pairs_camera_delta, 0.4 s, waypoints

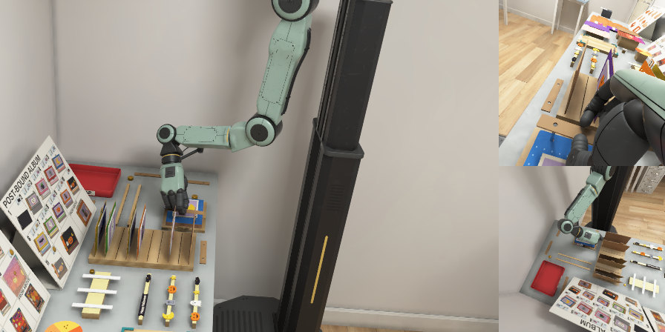R -216 153 1854, 19 92 35, -8 37 -92, 6, tips 23 38 129, 24 72 131, 8 55 76, -14 52 68. Base. Camera 1071, 12 -88 -46

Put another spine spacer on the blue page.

position x=+0 y=-17 z=+16 rotation rx=+1.4 ry=+0.2 rz=+0.5 grip=-6 thumb thumb_x=+0 thumb_y=+6 thumb_z=-2 index index_x=+1 index_y=-5 index_z=-3 middle middle_x=+0 middle_y=+0 middle_z=+0 ring ring_x=+0 ring_y=+0 ring_z=+0 | base forward=+0 left=+0 turn_left=+0.0
